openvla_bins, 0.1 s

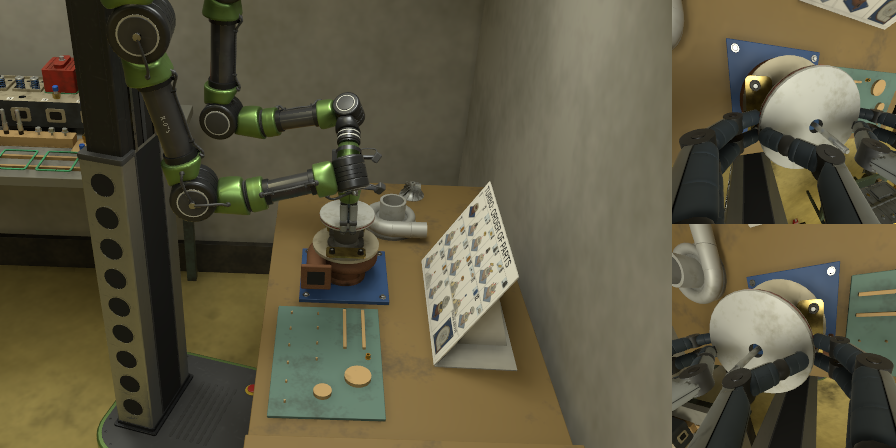R 30 -16 1874, -2 66 75, -2 75 -66, 6, tips 0 15 130, 12 38 147, -12 38 146. L 30 -59 1946, -2 97 24, 0 24 -97, 1, tips 0 -15 130, 12 -33 146, -12 -33 147. Base. Camera 1184, 4 -85 -53

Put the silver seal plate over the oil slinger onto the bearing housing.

128 129 129 128 128 128 0 128 128 128 128 128 128 128 128 128 128 130 129 128 128 128 0 128 128 128 128 128 128 128 128 128 128 128 128
